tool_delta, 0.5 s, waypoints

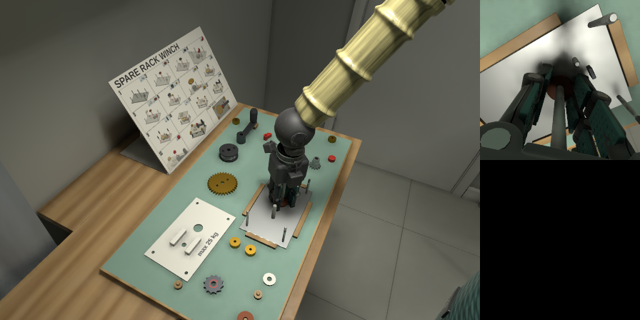R 124 660 553, -1 100 0, 95 1 31, 29. Camera 701, 1 69 72, 100 -2 0

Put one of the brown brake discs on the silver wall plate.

R500500482500500500510
